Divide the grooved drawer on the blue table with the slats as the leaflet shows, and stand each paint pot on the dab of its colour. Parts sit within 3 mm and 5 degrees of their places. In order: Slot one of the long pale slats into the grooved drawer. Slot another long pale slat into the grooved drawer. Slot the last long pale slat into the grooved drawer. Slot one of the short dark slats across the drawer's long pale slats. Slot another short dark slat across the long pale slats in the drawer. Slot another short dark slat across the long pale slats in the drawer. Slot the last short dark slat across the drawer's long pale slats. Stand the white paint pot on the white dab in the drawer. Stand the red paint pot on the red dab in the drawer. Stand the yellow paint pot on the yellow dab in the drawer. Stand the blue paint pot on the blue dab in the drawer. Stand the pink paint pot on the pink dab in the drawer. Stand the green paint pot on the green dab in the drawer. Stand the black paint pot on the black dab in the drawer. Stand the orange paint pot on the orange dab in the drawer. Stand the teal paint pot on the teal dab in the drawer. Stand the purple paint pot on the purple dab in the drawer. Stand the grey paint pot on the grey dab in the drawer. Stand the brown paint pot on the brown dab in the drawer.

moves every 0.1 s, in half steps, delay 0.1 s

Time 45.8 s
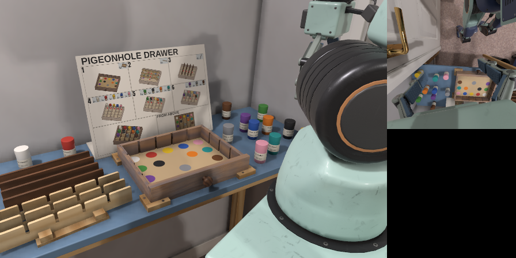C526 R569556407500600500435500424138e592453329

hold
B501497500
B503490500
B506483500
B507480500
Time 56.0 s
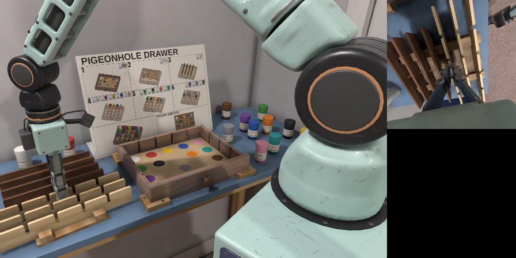C526 R427612390500600500558500418005e486479375

hold
hold
R500488500
R500472500
R500450500
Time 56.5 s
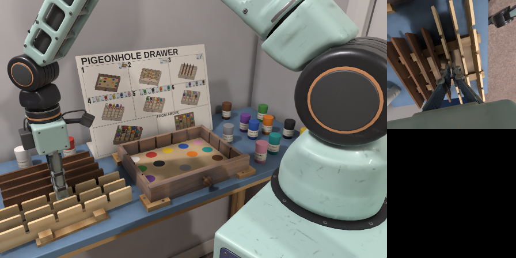C526 R427610390500600500558500418005e487477375

R500438500
R500444500
R500464500
R500484500
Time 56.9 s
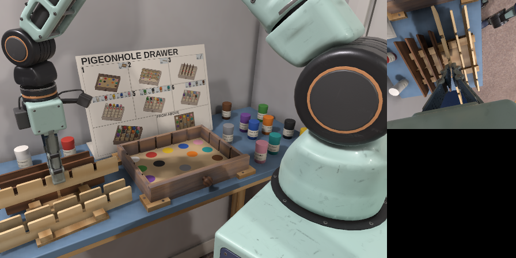C526 R427599390500600500558500418005e492471373

R500496500
hold
hold
R508500509
R520498523
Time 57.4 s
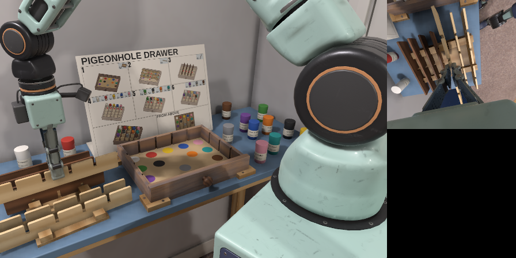C526 R427597390500600500558500418005e492471373

R541496541
R558494559498502501500
R572494574498504501500
R581496585498504501500
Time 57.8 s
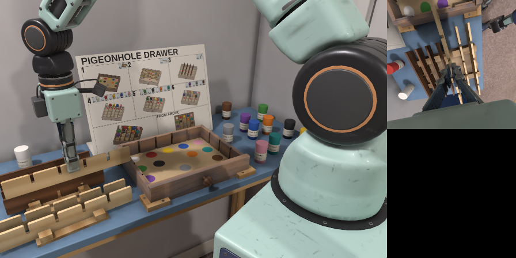C526 R437597401500600500557500418005e500468379

R584496587
R585496589500504500500
R585498589501504502500
R587502588499504503500
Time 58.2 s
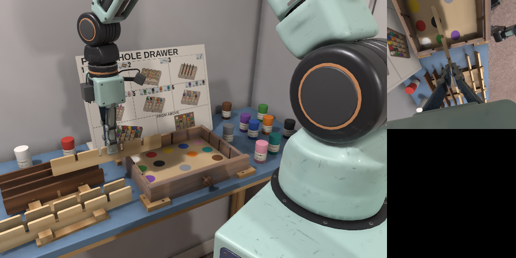C526 R456596420499600499554500416005e513466387

R587502588
R584504587500504500500
R579506581500504500500
R570506575
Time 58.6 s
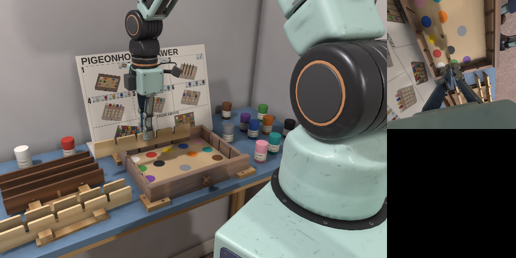C526 R475597439497600498552500415005e524468395

R554508556500502500500
R536510537
R518510519
R507510508
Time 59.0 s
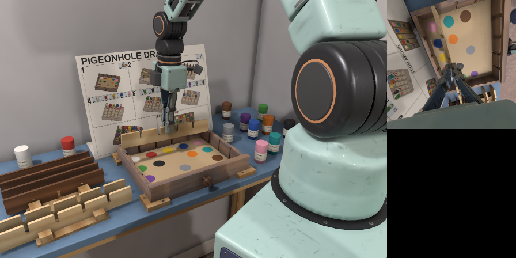C526 R486598450497600498551499414005e529471399

hold
R501500502
hold
hold
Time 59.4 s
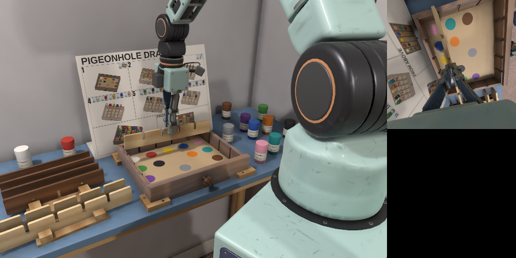C526 R486600451497600498551500414005e529472400

hold
R503500498501500502500
R506502499504500502500
R505508501
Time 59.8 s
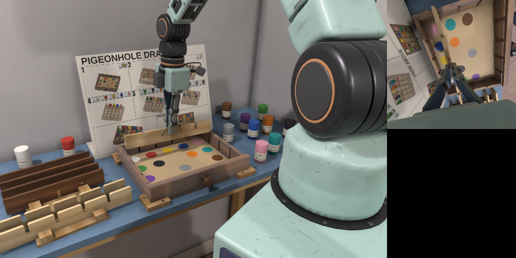C526 R487600450496600499551501414005e529471399

R503516501
R503514501
R504506502
R501506502502500496500
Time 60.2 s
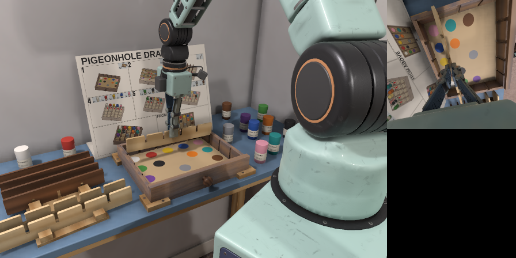C526 R488602451496600499551502414005e529472400

R501510502503500493500
R498514501
R500514500502500499500
R499510498502500499500
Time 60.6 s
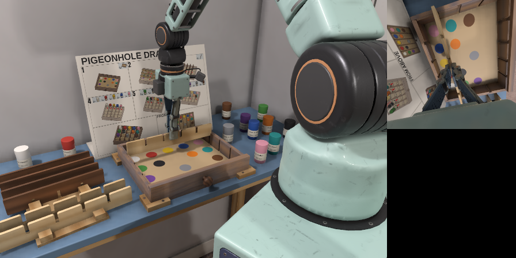C526 R487605451499600501551502414005e526473400

hold
hold
R500500500
hold
R500506500
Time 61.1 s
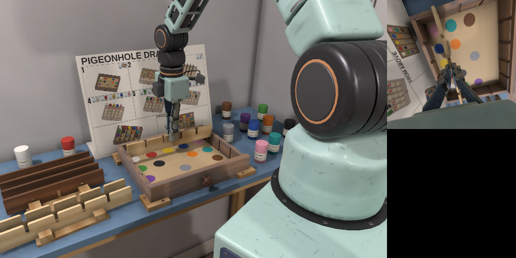C526 R487605451500600502551502414005e526473400

R500514500
R500526500
R500532500
R500528500
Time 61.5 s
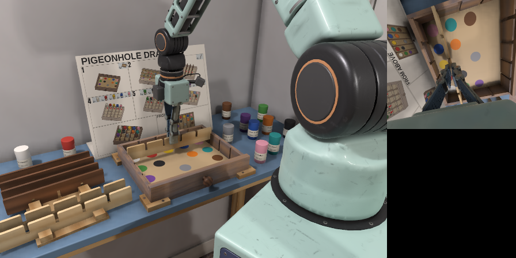C526 R487609451500600502551501414005e525476402

R500520500
hold
R500504500
hold
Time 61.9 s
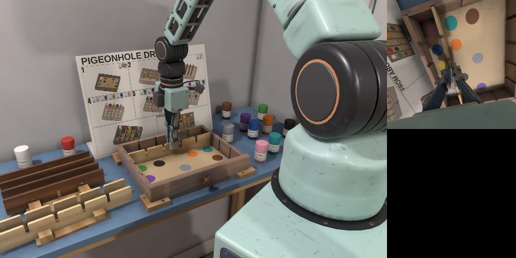C526 R487613451500600502551502414005e524478403

hold
R500504500500500500518
hold
hold
hold
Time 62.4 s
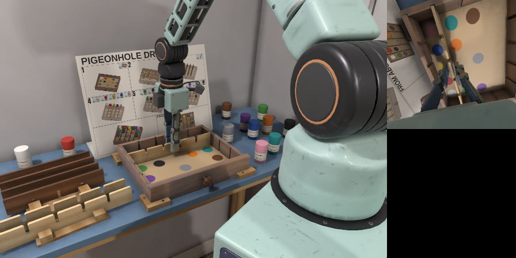C526 R487613451500600502551502414024e524478403

R500494500
R500482500
R499460498
R497436495
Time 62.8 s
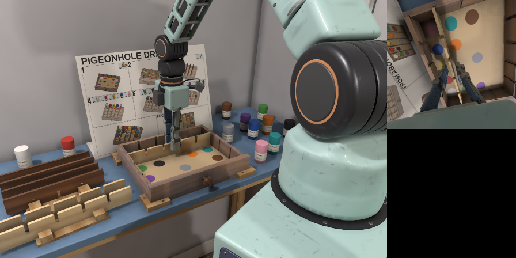C526 R487609451500600502551502414024e525475401

R483426480
R463428454
R445448431497498499500
R432472417497496499500
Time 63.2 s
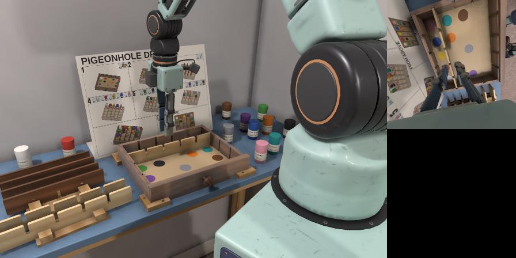C526 R480594441499600502552502414024e524465392

R426490411
R424496408499496498500
R426498407
R425500405498496501500
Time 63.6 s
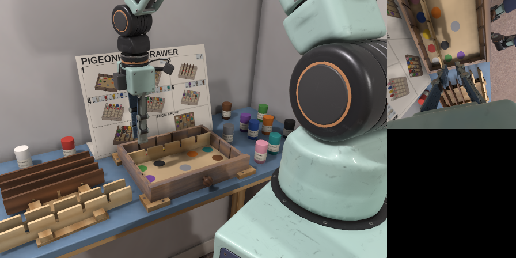C526 R463593422500600501554501416024e515462383

R425500405
R424500408498498501500
R425502410499496498500
R425502410
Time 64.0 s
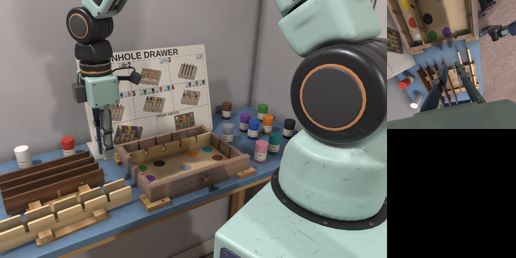C526 R447593401500600501556501417024e505462376

R430506414498498501500
R441514424498496501500
R456522445
R474530469
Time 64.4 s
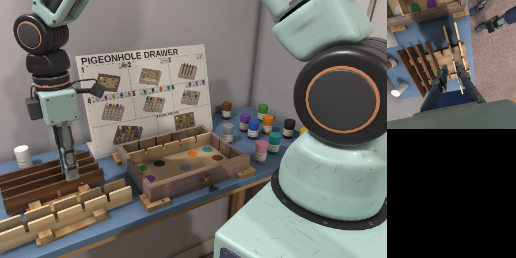C526 R433596384501600500558500418024e496466370

R489528490
R498520497
hold
R500502500
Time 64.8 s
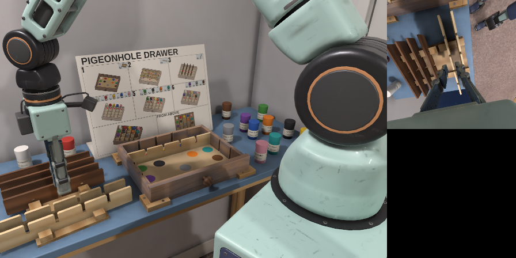C526 R432600383500600500558500418024e493468370

hold
hold
hold
R500512500
R500526500
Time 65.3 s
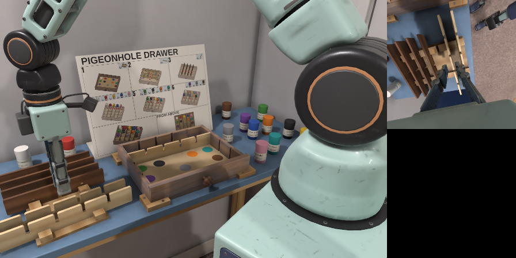C526 R432601383500600500558500418024e493469371

R502540499
R501546497
R499540498
R500526500501500502490
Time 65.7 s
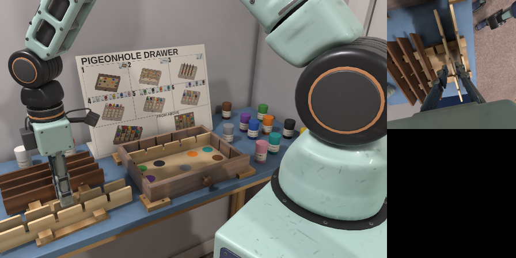C526 R432610383500600500558500418024e489474372

R500514500
R500506500500500500500
hold
hold
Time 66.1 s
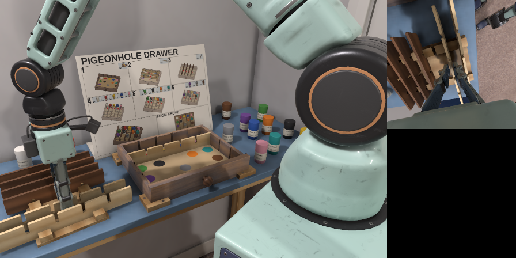C526 R432612383500600500558500418014e488475372

R500500500500500500486
hold
hold
hold
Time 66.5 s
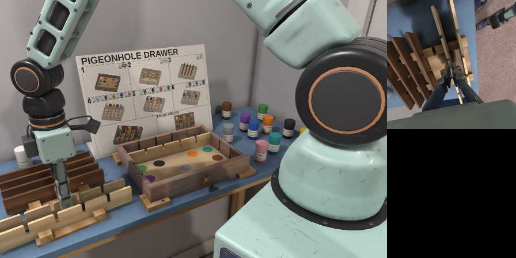C526 R432612383500600500558500418005e488475372

hold
hold
hold
hold
R500488500
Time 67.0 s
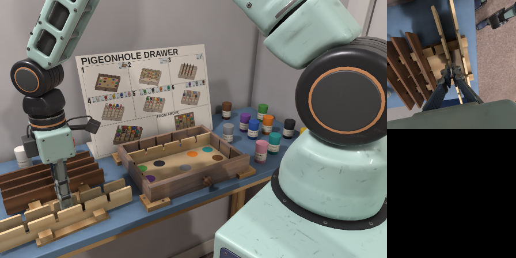C526 R432612383500600500558500419005e488475372

R500472500
R500452500
R500438500
R500446500
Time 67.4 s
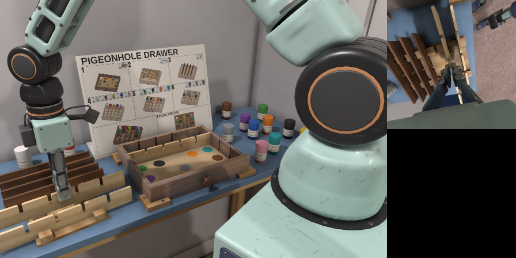C526 R432602383500600500558500418005e492469371

R500464500
R500484500
hold
hold
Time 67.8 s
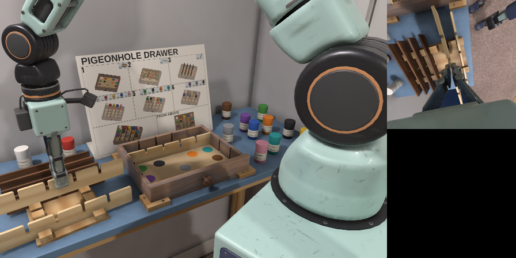C526 R432598383500600500558500418005e494467370

hold
R510500508
R523498519
R541496538498502501500
R559494556
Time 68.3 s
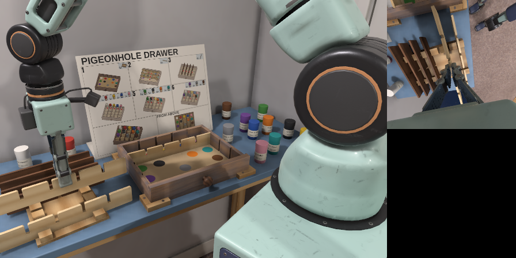C526 R435597386500600500558500418005e498466372

R576494569499502503500
R587494576498504501500
R590494581500504500500
R591496583500504500500
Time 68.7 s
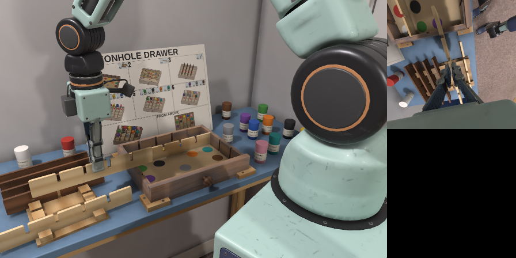C526 R453596401498600499556500417005e510461379

R590498581500504500500
R590500581500504500500
R591502583498504501500
R590504581
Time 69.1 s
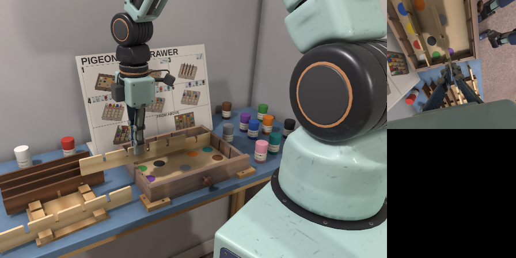C526 R473596419497600499553500415005e523461386

R584504575500502500500
R573506568500504500500
R557508552
R537510534
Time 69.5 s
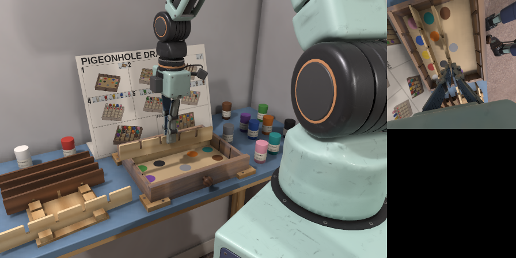C526 R491597435497600497551499414005e532463392

R520510518
R509508507
hold
R500502500501502502500
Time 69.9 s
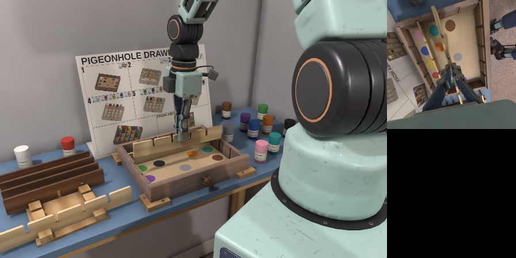C526 R495599439497600498551500414005e533464394

hold
hold
hold
R497502499
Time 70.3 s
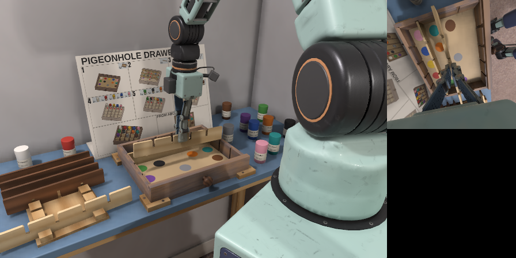C526 R495599439496600498551500414005e534464394

R497506499503500501500
R500512500
R500516500
R502514503
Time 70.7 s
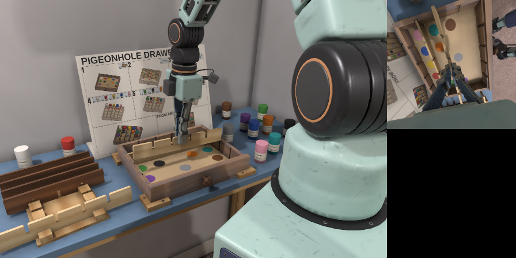C526 R494602439496600499551502414005e533465394

R504508502
R503506501503500498500
R500510500504500495500
R498514501
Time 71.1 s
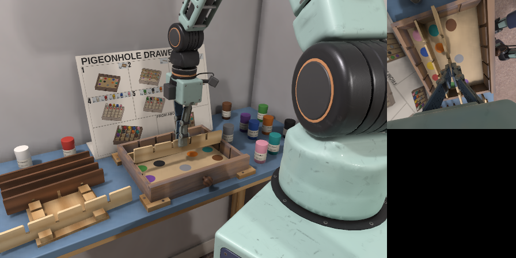C526 R494604439498600501551502414005e531466395

R498514501501502497500
R500508500
hold
R500500500
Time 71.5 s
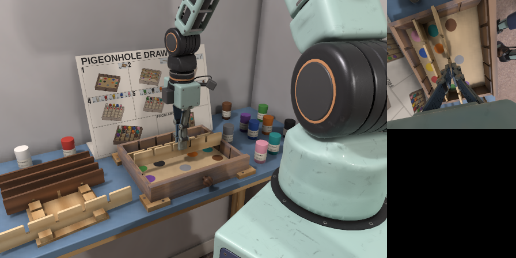C526 R494606439499600501551502414005e529467395

hold
R500502500
R500508500
R498514501
R498524501
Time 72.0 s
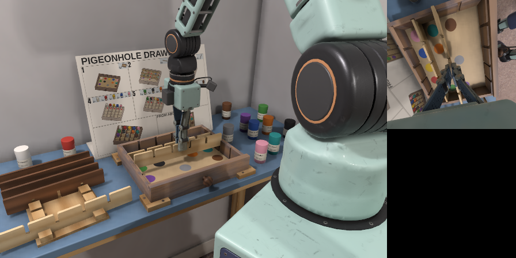C526 R494607439499600501551501414005e529468396

R498532501
R498530501
R501520502
R501508502
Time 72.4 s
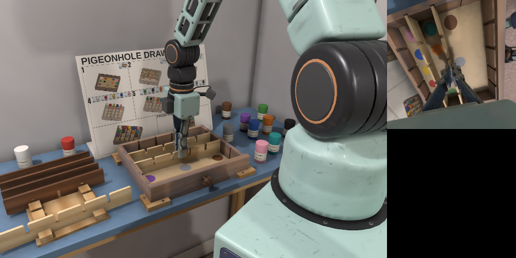C526 R494613439499600501551501414005e527471399

hold
hold
R500508500500500500518
hold
hold
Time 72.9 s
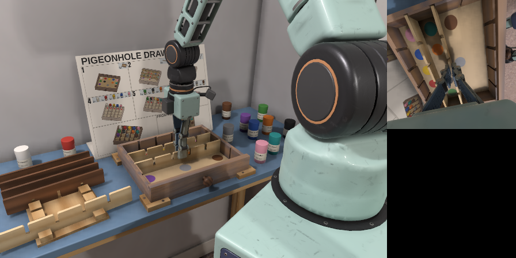C526 R494614439499600501551501414014e527472399

hold
hold
hold
R500492500
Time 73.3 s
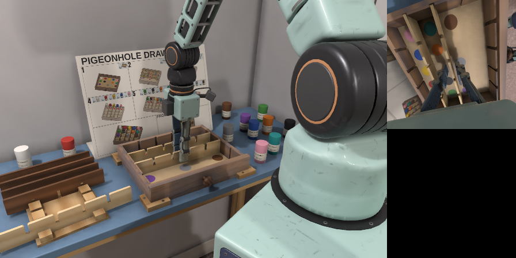C526 R494614439499600501551501414024e527472399

R500478500
R498454497
R493428492
R475420473
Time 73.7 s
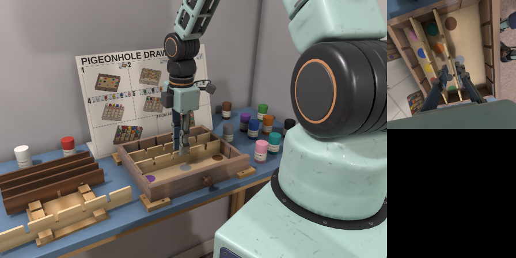C526 R494604438499600501551502414024e529466394

R450432444500498500500
R430456421499496498500
R418478409499496498500
R415494404497496499500
